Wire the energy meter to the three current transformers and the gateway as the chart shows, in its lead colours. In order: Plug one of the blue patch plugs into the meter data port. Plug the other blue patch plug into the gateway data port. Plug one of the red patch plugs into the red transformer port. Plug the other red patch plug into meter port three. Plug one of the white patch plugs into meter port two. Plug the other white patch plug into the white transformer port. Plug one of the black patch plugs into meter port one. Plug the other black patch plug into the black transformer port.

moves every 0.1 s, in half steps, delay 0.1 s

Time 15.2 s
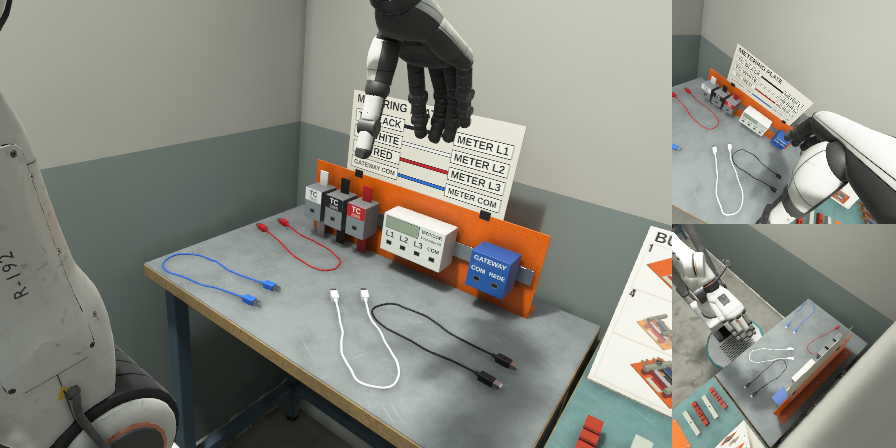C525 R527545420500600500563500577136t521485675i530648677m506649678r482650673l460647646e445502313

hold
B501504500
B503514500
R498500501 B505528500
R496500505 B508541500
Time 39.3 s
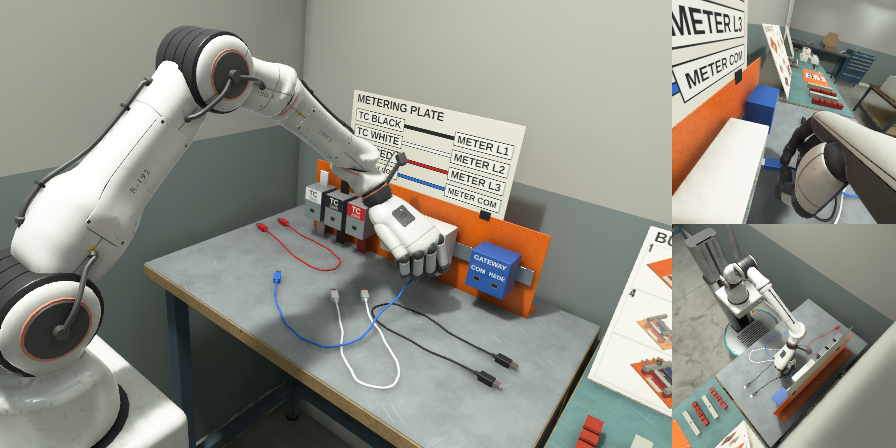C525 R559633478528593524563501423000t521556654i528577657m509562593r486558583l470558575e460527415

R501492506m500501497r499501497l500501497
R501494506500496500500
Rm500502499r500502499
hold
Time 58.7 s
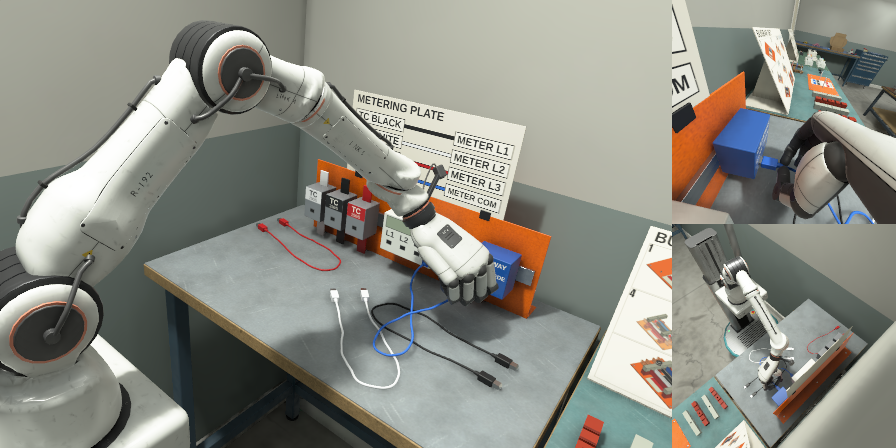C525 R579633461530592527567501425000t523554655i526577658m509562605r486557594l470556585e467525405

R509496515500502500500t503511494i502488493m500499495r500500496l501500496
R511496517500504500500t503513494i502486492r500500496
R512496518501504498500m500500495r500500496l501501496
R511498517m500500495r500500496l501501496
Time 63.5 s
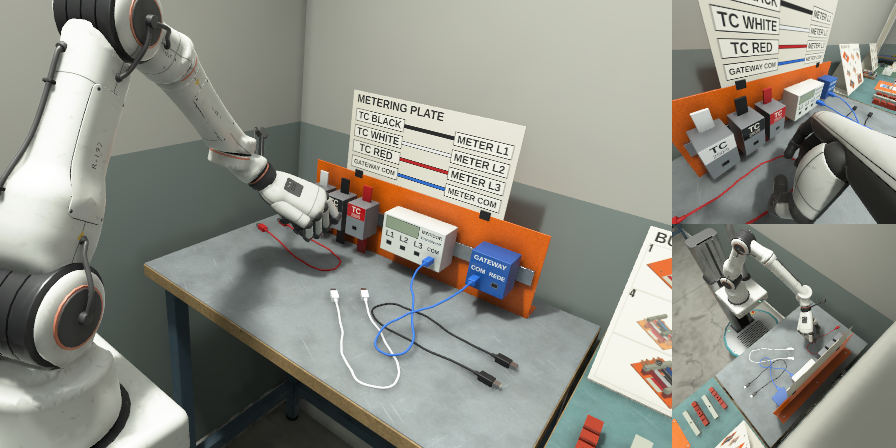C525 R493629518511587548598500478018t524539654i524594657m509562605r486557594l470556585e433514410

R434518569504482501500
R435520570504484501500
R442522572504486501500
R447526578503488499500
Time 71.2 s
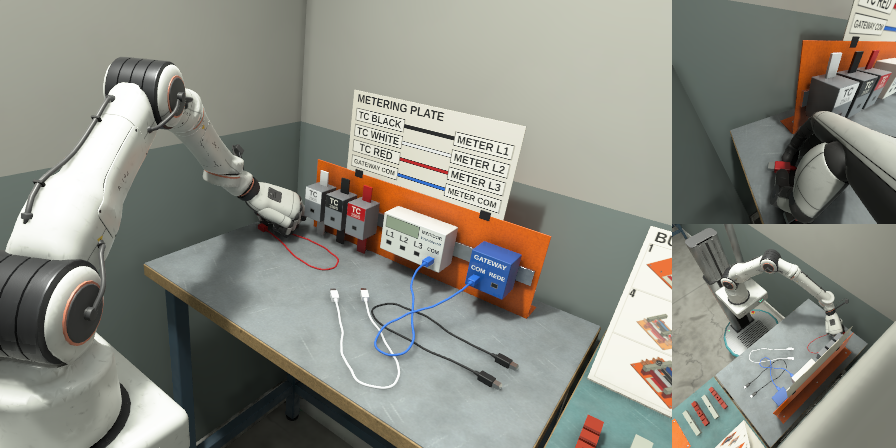C525 R474651564499585553600500502003t525548654i526582656m509562597r486557586l470557578e431542439

Rm500501497r499501497
hold
R499498497r499502499
hold
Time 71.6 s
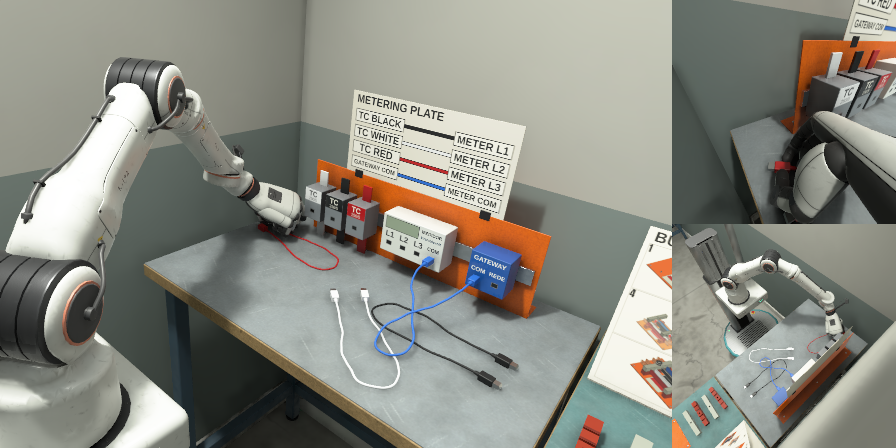C525 R474651564499585553600500502003t525548654i526582656m509563593r486558583l469558575e431542439

hold
R502498497
hold
hold
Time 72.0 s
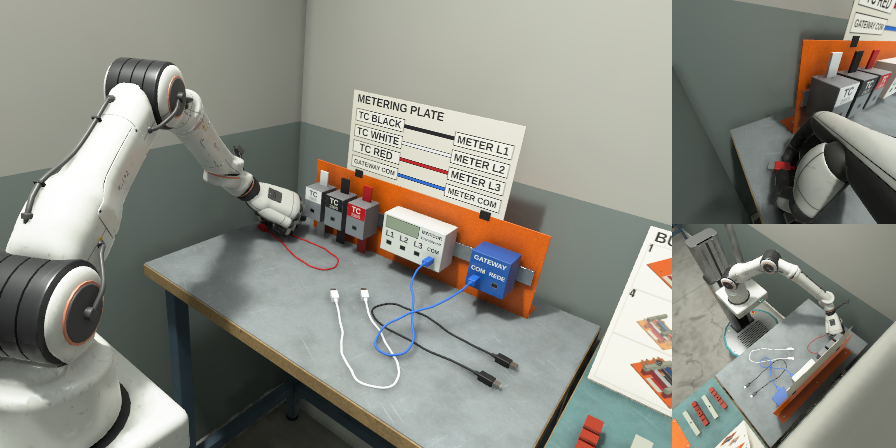C525 R474651564499585553600500502003t525548654i526582656m509563592r486559582l469558575e431542439

R499498497
R495496492t500505499i501495498m500500499r500501499l500500499
R493492486m500501498r500501498l500501498
R488486478
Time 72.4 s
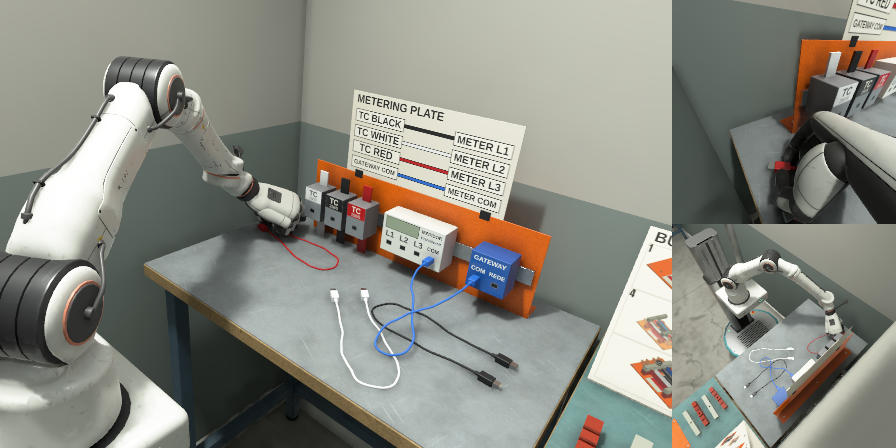C525 R474651563499585553600500502003t525548654i526582656m509563592r486560582l469558574e431541439

R486480470t500505498i501494498m500501498r500501498
R483472456500502500500
R483464441500504500500
R487456425500508500500t500506498
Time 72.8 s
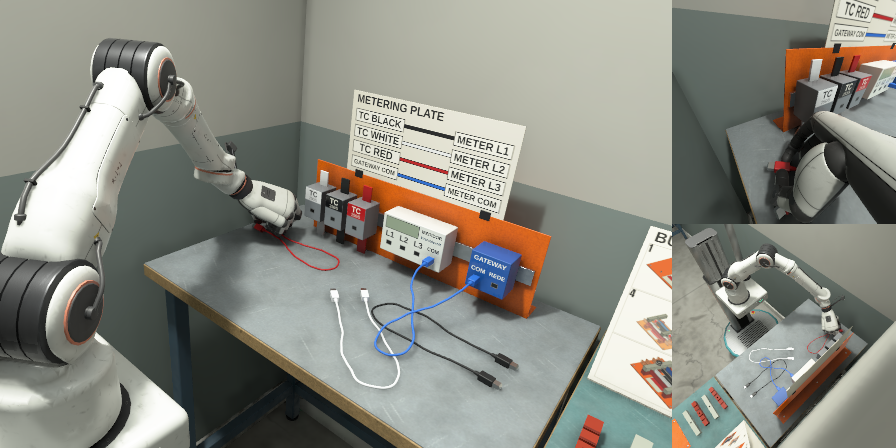C525 R471646555500585553600500501003t525548654i526582657m509564590r486561580l469559573e429535435

R493450412499512502500t500507497i501493496l501500499
R499448409497518501500t500508497i501492496
R507448409497524501500t501510496i502491495
R513452411497530501500t501511496i502490495
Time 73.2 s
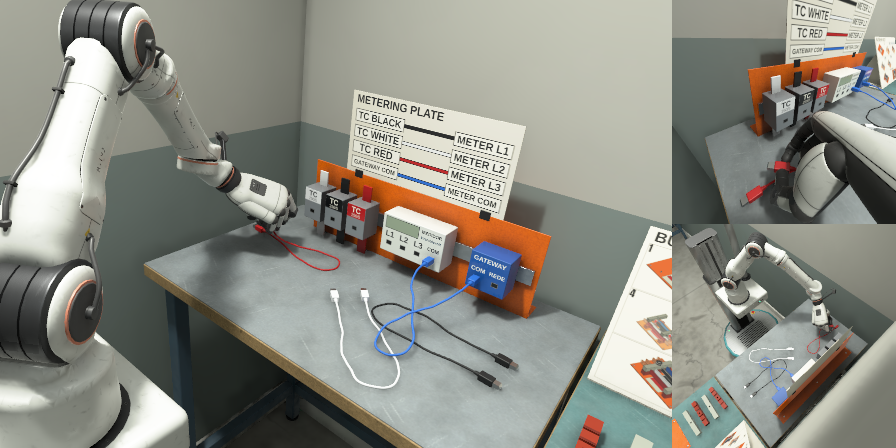C525 R470636537505585553599500490003t525548654i526581656m509564590r486561580l469559572e426522422

R521458416497534501500t500512495i502489494
R527466425497536501500t500511495
R530472436497536501500
R534480444497536501500m500500499
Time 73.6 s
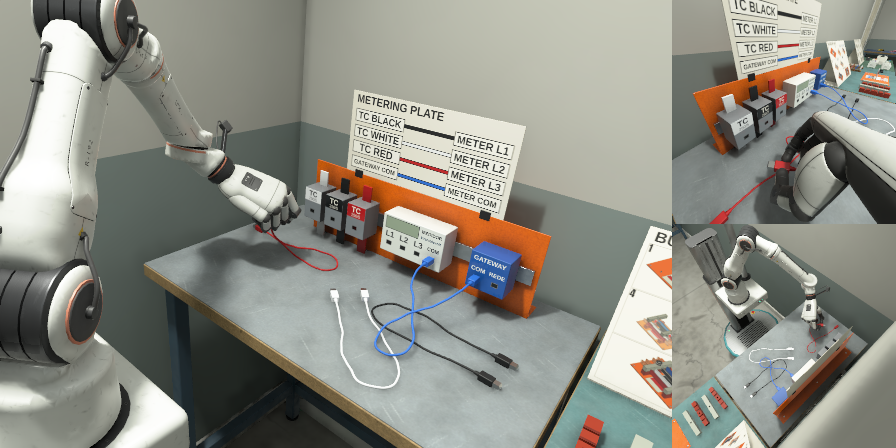C525 R475627520518585550594501466002t525549654i526581656m509564590r486561580l469559572e425514412

R541484448498538499500
R548490455498538499500
R555496459497538501500
R569504466497536501500
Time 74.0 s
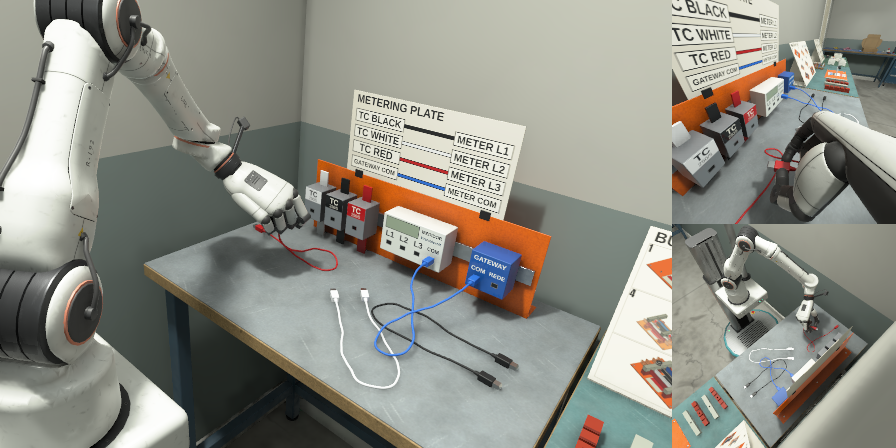C525 R485625509530585543581501442002t525549654i526581656m509564589r486561580l469559572e426514412

R581510474498534499500
R591518488500530500500
R593522503500522500500
R578522515499512497500
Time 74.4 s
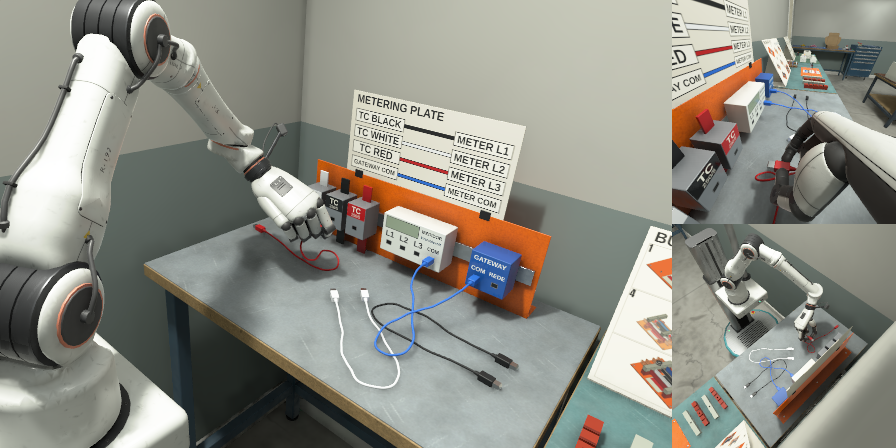C525 R506629505539586533564501423002t525549654i526581656m509564589r486561580l469559572e435522421

R561518520501506498500
R539510521
R524504518501500498500
hold
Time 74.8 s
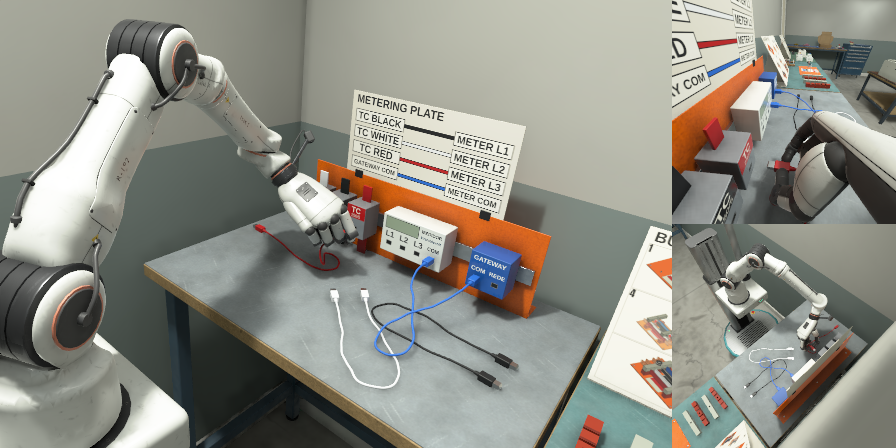C525 R515632510540586532562500421002t525549654i526581656m509564589r486561580l469559572e439527426

R502498501t500509496i502490495r500501499
Rt499505498i501493497l500501500
Rt499504498i501495497
R501498498
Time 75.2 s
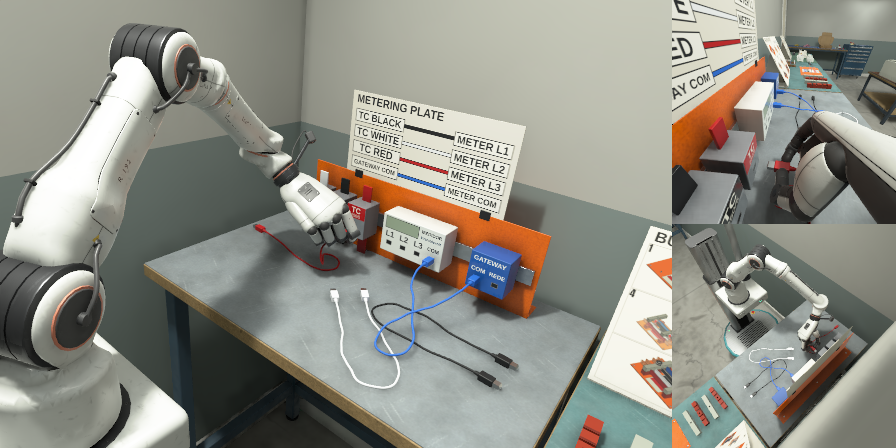C525 R516632511541585532562500422003t525549654i526581656m509564589r486561579l469560572e440529427

R504498505501494498500
R505498510503488499500i501495498
R506498513503488499500
R508496513503488499500t500505498i501494498
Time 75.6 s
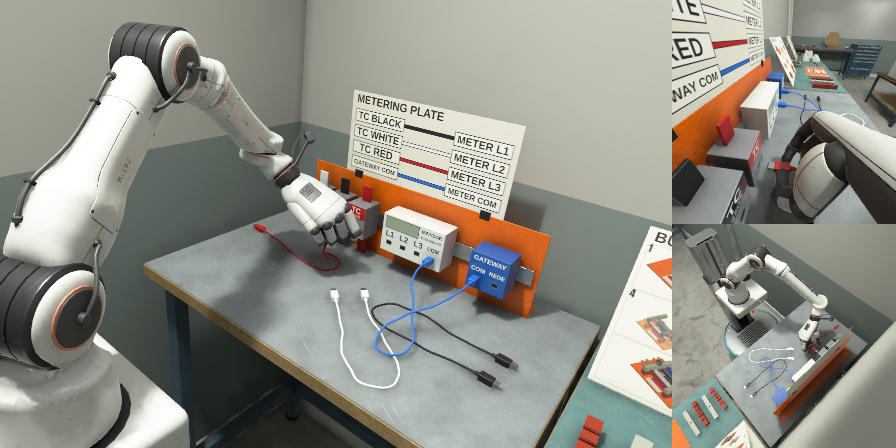C525 R517632513539585535566500425003t525549654i526582656m509564589r486562579l469560572e440528427

R510498511
R509498508
R507498507
R507498504
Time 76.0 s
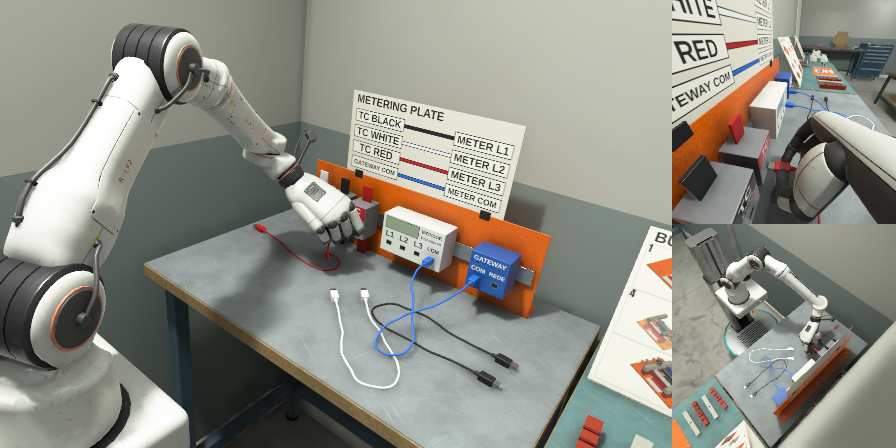C525 R518632516538585537569501428003t525548654i526581657m509564589r486562579l469560572e441528427

R504500501
R503502499
Rt501506498i501494497
Rt501507498i501493497
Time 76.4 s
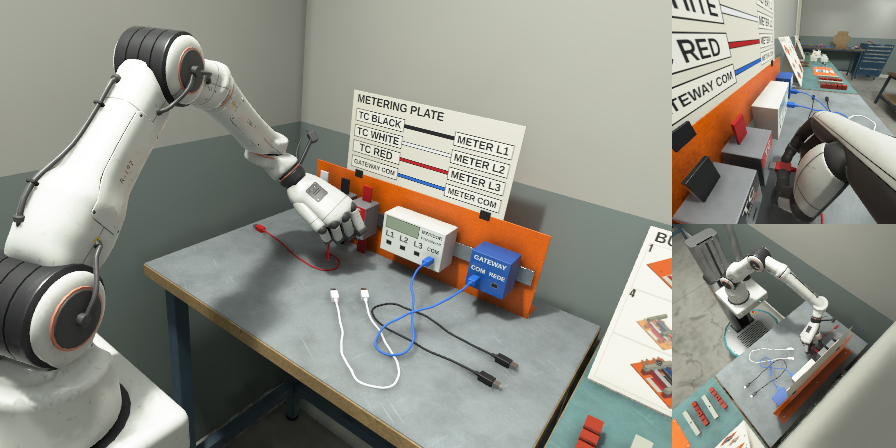C525 R519632516538585537569501428003t524549654i526581657m509564589r486562579l469560572e441529427

Rt501506498i501494497
hold
Ri501494498
Ri501494497
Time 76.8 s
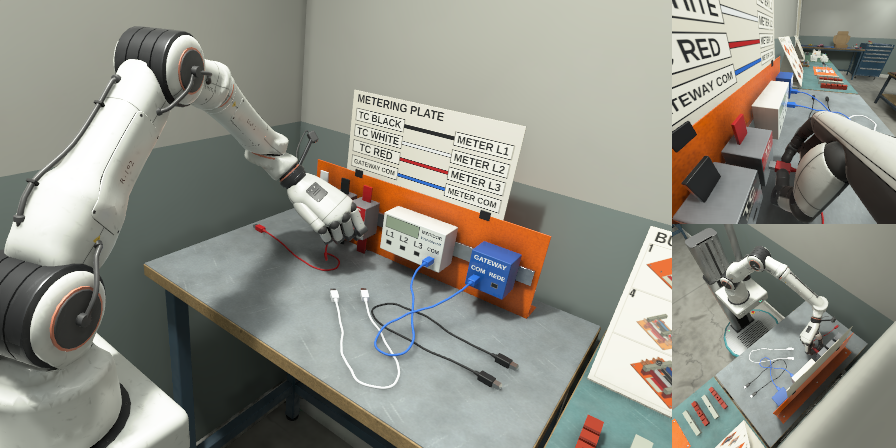C525 R519632516538584538569501428002t524549654i526581656m509564589r486562579l469560572e441529427

R501498498t501507498i501493497
R503498499
R503498502
R505498503t501508497i501492496
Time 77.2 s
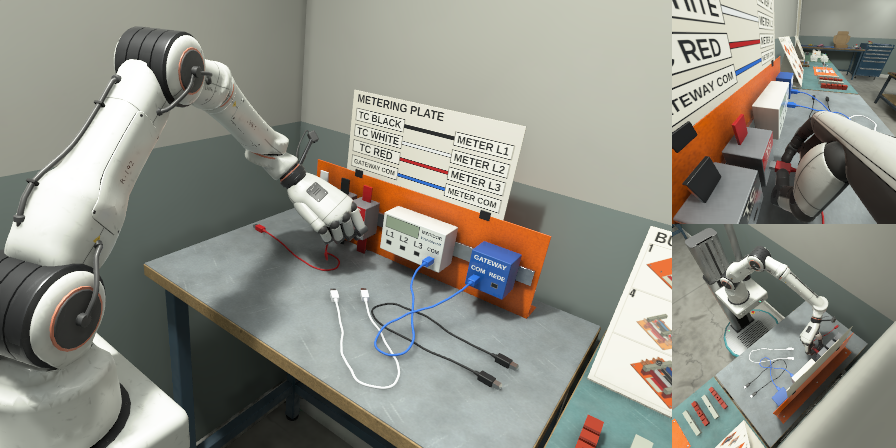C525 R519632517538585537569501428002t524549654i526581656m509564589r486562579l469560572e441530428

R507498507t502509496i502490495
R509498508t502511496i502489495
Rt502512495i502488494
Rt502514494i502486493
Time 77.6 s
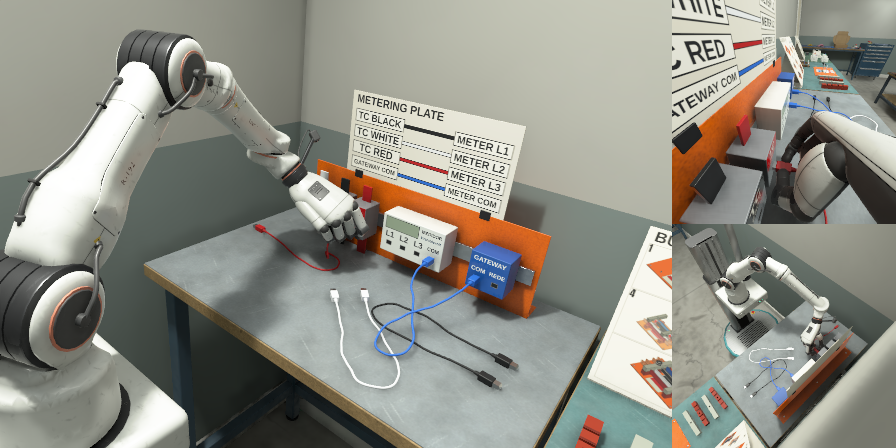C525 R520632518538585537569501428002t524549654i526581656m509564589r486562579l469560572e442531428

Rt503515493i503485492
hold
Rl501499500
R499498497t502511496i502490495m500499504r499499502l501498503
R497498493499500502500t501503499i500498498m500497510r500498506l501499505
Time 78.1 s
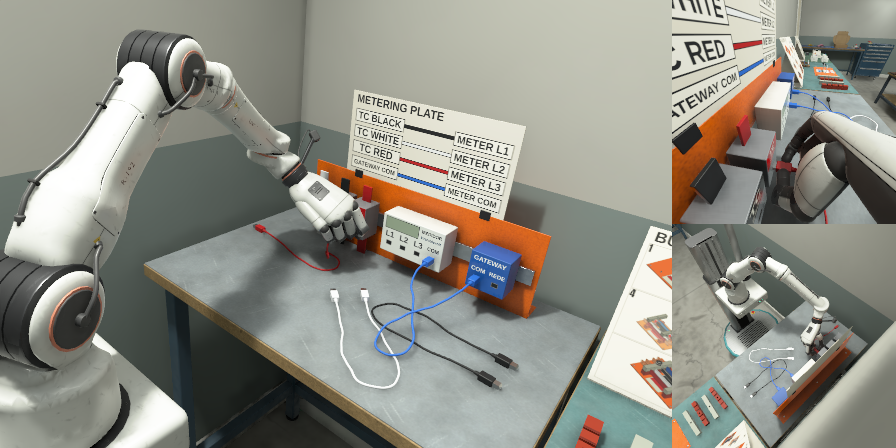C525 R520632518538584538569501428002t524549654i526581656m509564589r486562579l469560572e442531428

R497500493497500505500t501498500i500505500m500500511r500495510l501497510
R495500492496502507500t500497500i499506500m500499513r500497511l501498506
R489500483493502507500l500499503
R483500479492502509500r500500503l500500502
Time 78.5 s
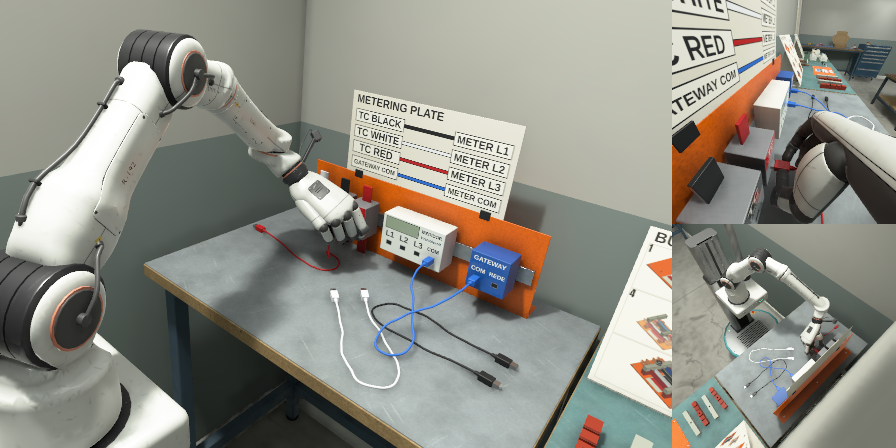C525 R519632517536587535569501427006t524547654i525586656m509562603r486557591l469556581e442530428

R483500479491504511500r500500502
R486498484491504511500i500499500l501500502
R493498488493502507500l501500502
hold
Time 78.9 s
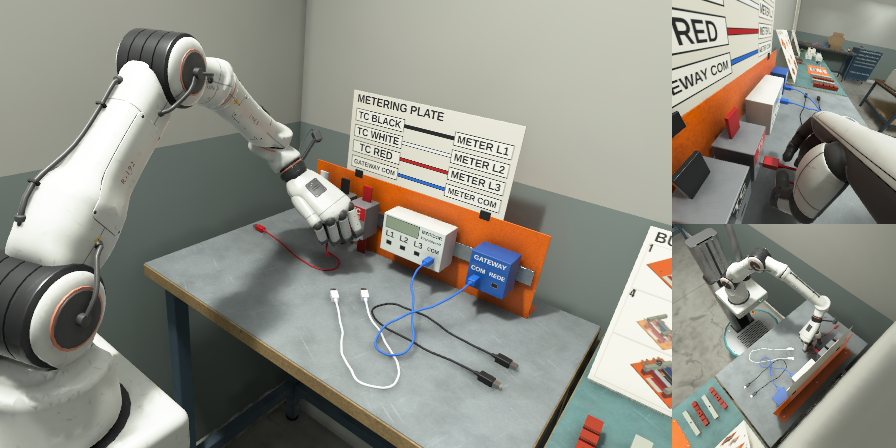C525 R515633513530591528567501426007t524546654i525587657m509561606r486557594l469556583e442530428

Rl501499501
Rl500499501
Rt500502501i500497500
R501500498t501505500i501495500
R501502498i501495500
Rt500504500i501495500l501500500
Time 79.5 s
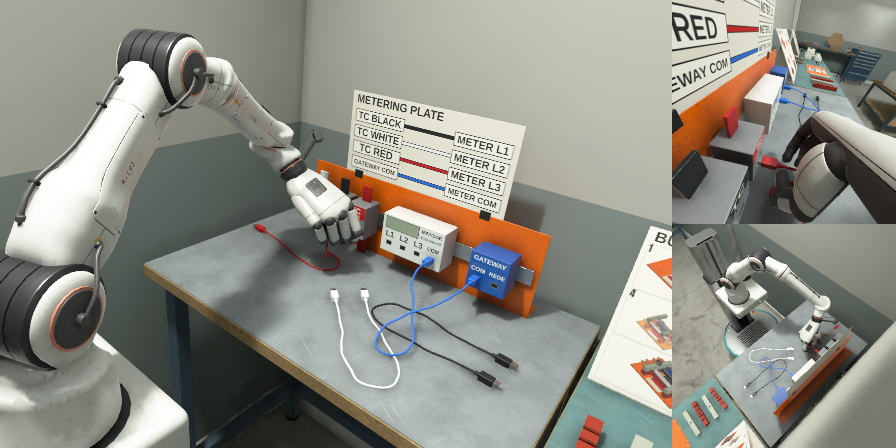C525 R515633512529592527567501426004t524548655i525585657m509561606r486557594l469555584e442530428

R499498497i501495500
Rt499503500i500495500
R501498498t500503500i500495500
R503496502t500504500i500495500
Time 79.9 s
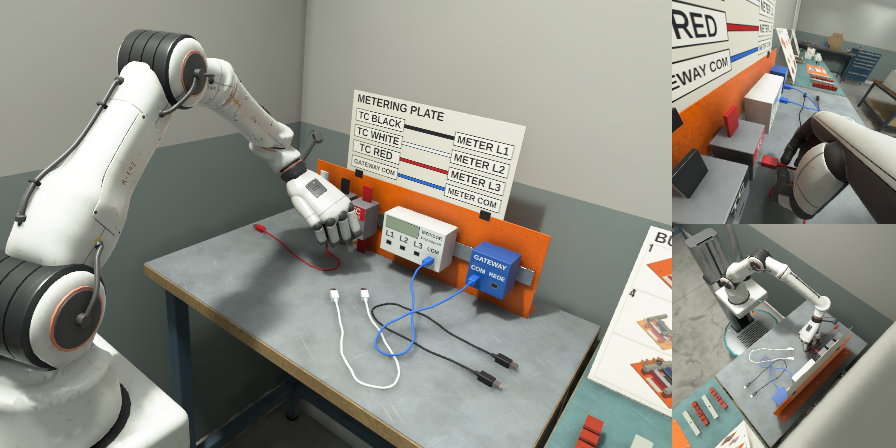C525 R515633512529592527567501426000t524552655i526579657m509561606r486557594l470555584e442530428

R505494503t501499500i501495499
R508494505t501503498i501495497m499501499r500500499l500500499
R511498509t502508496i502491495m500500496r500500496l500501497
R510500511500502500500t502514494i502488493m500499495l501501496
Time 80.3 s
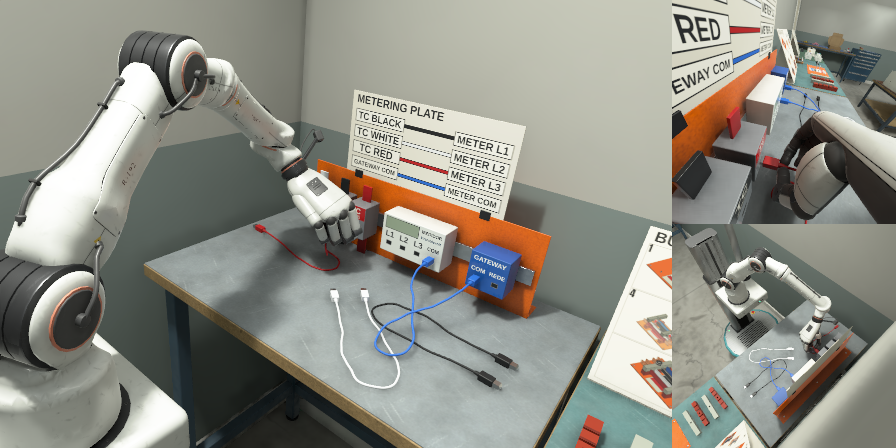C525 R516633513529592528567501426000t524552655i527576657m509561605r486557594l470555584e442531429

R513496513500504500500m500500495r500500496l501501496
R514494516m500500495r500500496l501501496
R514496516500502500500m500500495r500500496
Rm500500496r500501496l500501497
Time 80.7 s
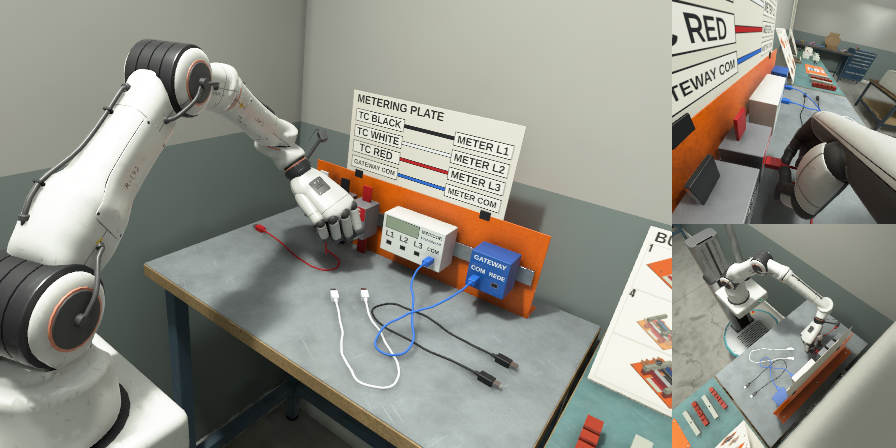C525 R517634515530592526565501424000t522555654i526576657m509562599r486557589l470557579e443534431

Rm500500496r500501496l500501497
R506494506m500500496r500501496l500501497
R502494501500494500500m500500496r500501496l500501497
R499494497500494500500
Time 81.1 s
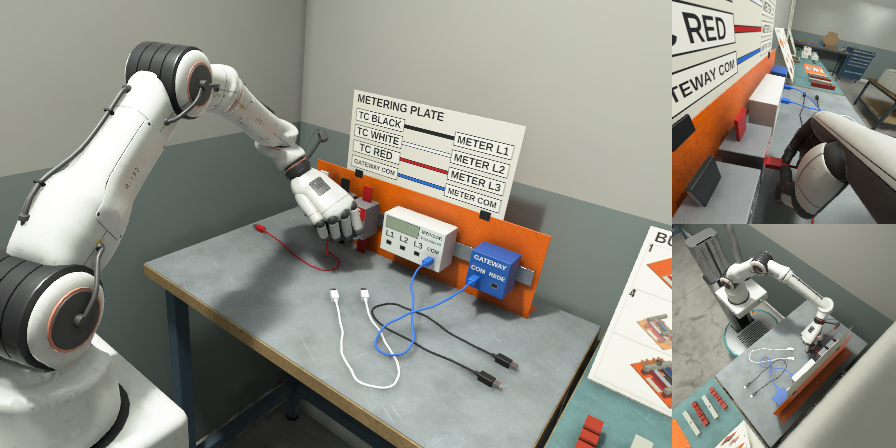C525 R518633515530592526564501423000t521556653i526577657m509562594r486558584l469558575e443534431

R497494493500496500500m500501497r499502498l500501498
hold
hold
Rm500502499r500502499
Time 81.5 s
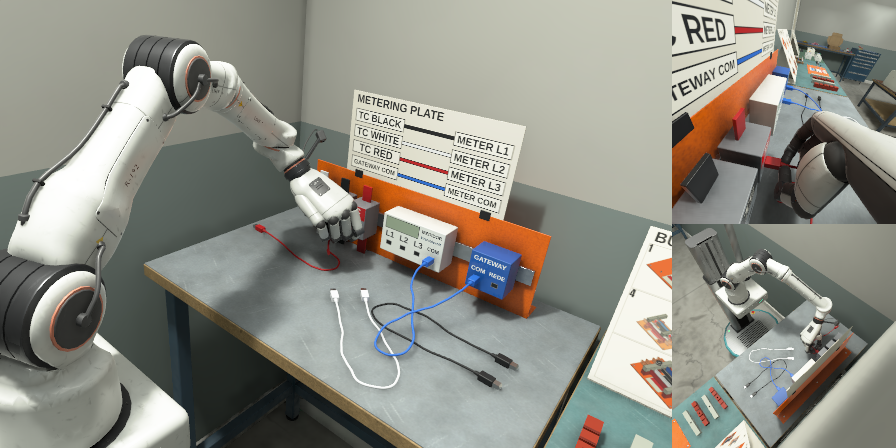C525 R517633515530591528566501425000t522555654i526576657m509562590r486559581l469559573e443532430

R498496496500498500500
hold
hold
R498494496
Rt503505497i502494495m500500503r500499502l501499502
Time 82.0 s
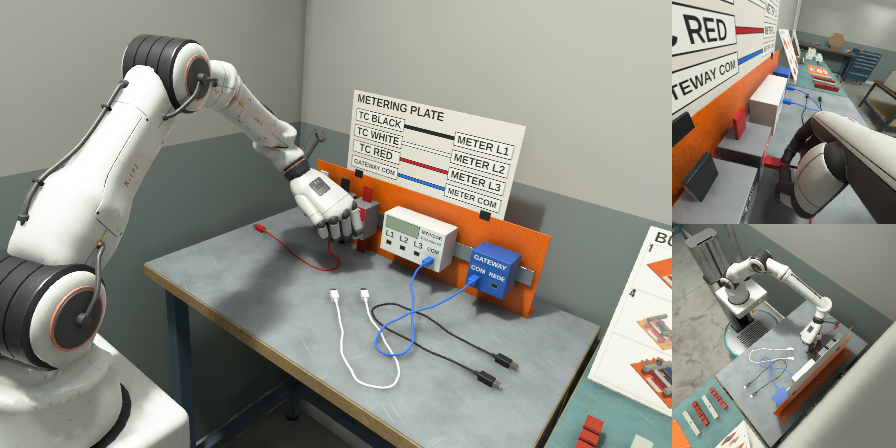C525 R517633515529591528567501426000t523555654i526576657m509564589r486561580l469559572e443532429

R498494496t502496500i500505498m500498509r500496505l501498503
R496492495t502489500i499512499m500496512r500497512l501497510
R495486492t501489501i498513500m499499512
R494482491t501490501m499500507r500500507
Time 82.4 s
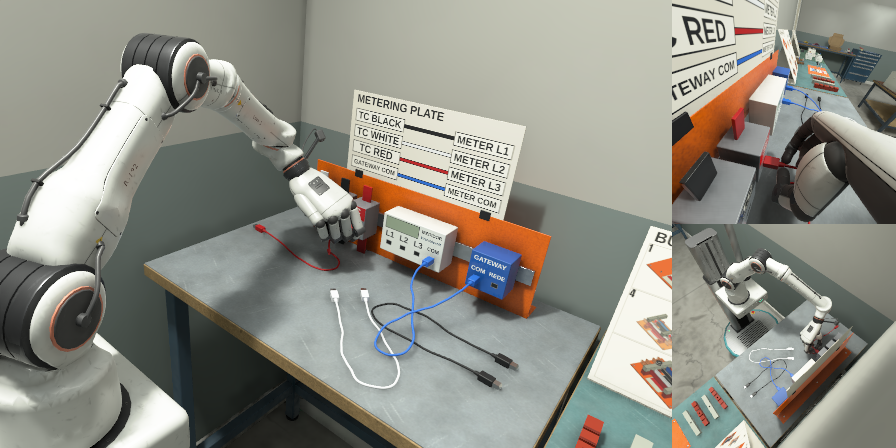C525 R517632514530591528567501426003t524549654i526584656m509561599r486557588l470556579e443532429

R489478491500498500500t500497500i499503500r500500503l500500503
R481474492500496500500m500500502
R465464499500490500500t500501500i500499500
R450460508500484500500l501499501
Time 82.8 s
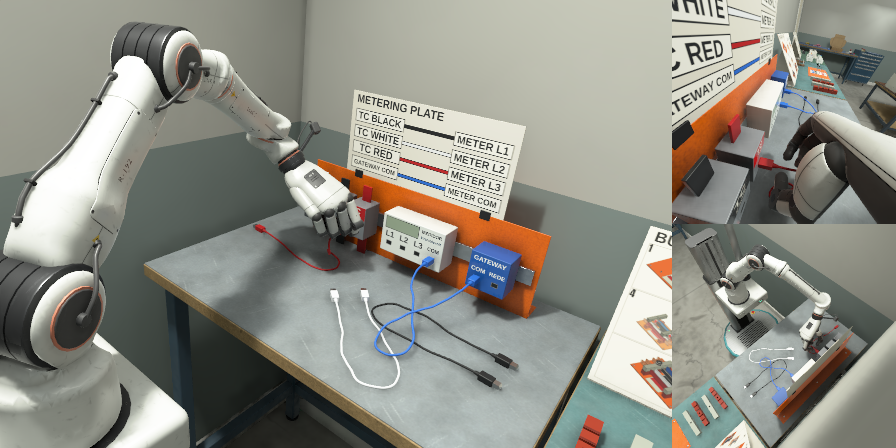C525 R513627513529591529569501428011t525543654i525590656m509562604r486557593l469556584e441528426

R441466517501476498500
R440478523503468499500
R445488526503464499500
R455494526503464499500
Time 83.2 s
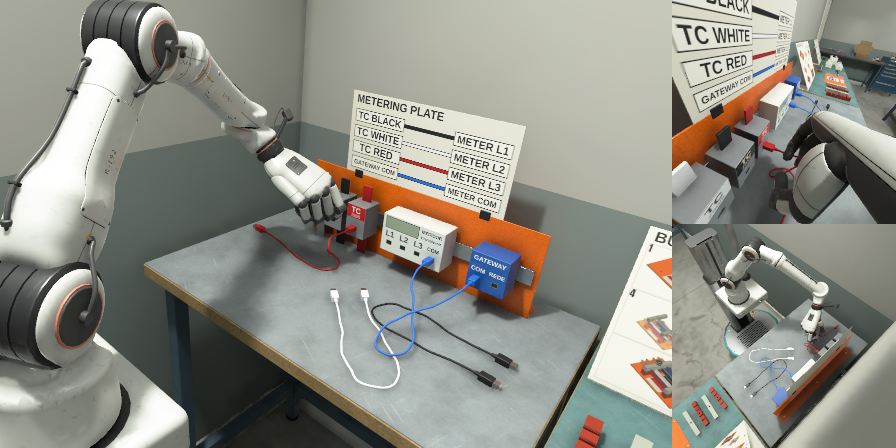C525 R500621518524591535582501443011t525543655i525590657m509562605r486557593l470555585e435521420

R459498526503464499500
R460498524503464499500
R462500525504464501500
R465504525504464501500
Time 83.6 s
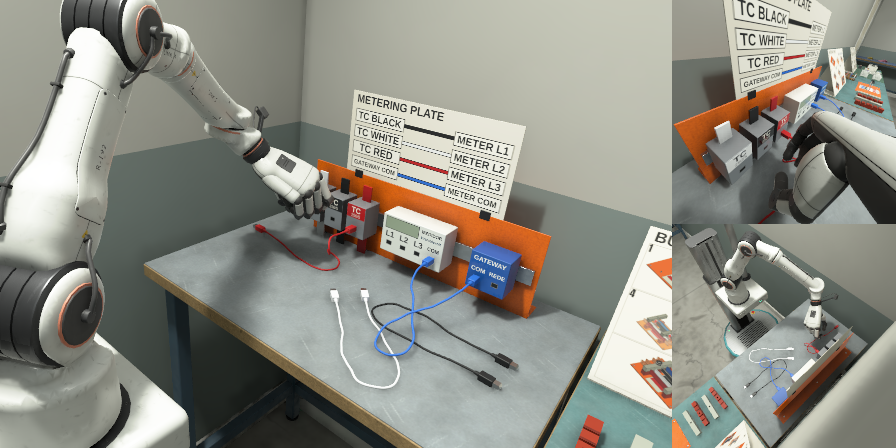C525 R490621525514590541595500468011t525543655i525590657m509562605r486557593l470555585e431517416

R468506524504464501500
R465508525504464501500
R465508525504464501500
R465510528504464501500
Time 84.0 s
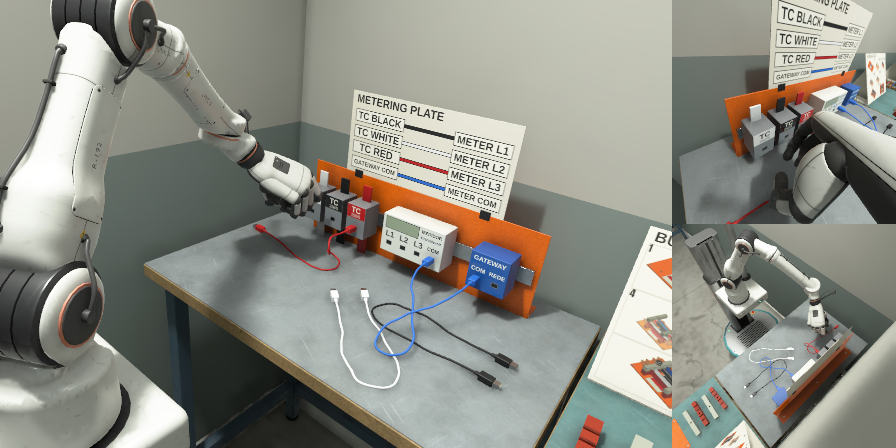C525 R482623531502589546600500495011t525543655i525590657m509562605r486557593l470555585e430515413

R465512528504466501500
R464518529504464501500
R462522533504464501500
R461530534503464502500
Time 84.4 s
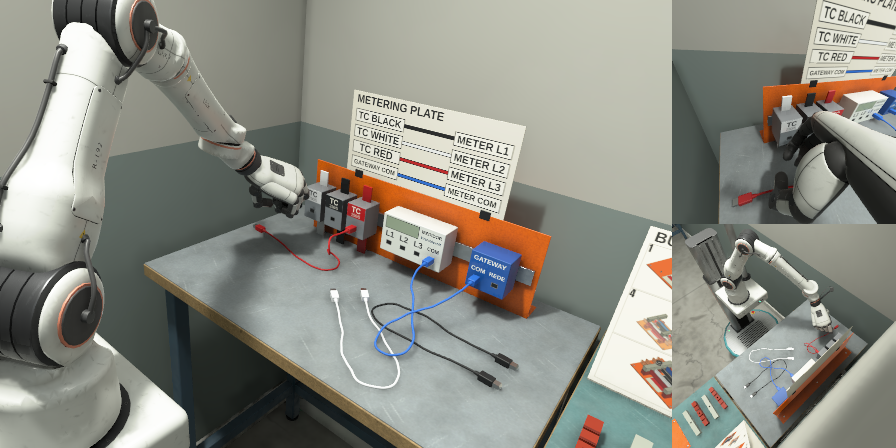C525 R473627538490588546598500522011t525543655i525590657m509562605r486557593l470555585e431515413

R456542538505466503500
R455554540505470503500
R465558532503478502500
R477554521502486501500
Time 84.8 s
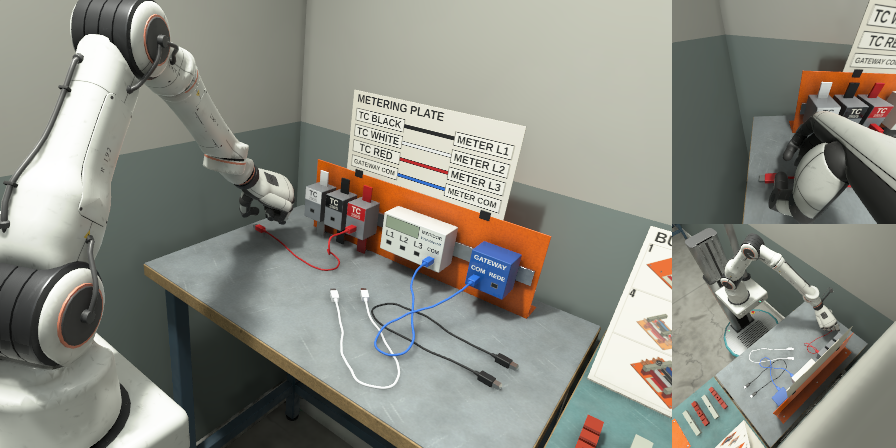C525 R462637547478587544590500545011t525543655i525590657m509562605r486557593l470555585e432520419

R489542510
R498526503
R500512500503500499500
hold
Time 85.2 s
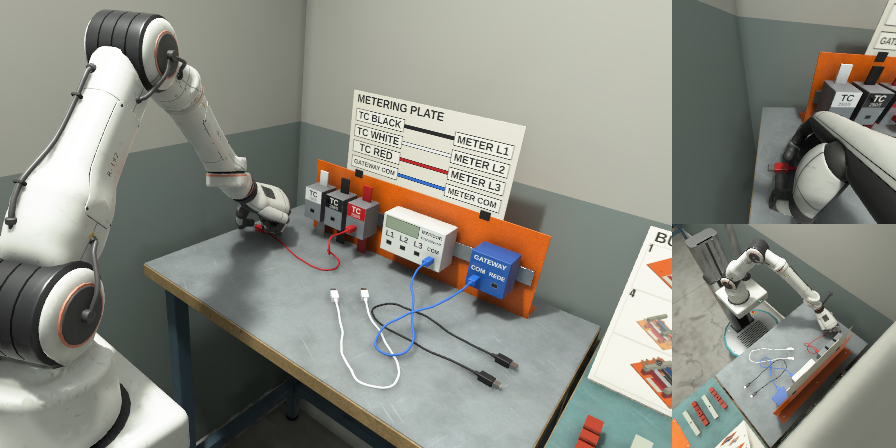C525 R460646549476587543587500548011t525543655i525590657m509562605r486557593l470555585e433525425

hold
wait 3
R504498498
hold
hold
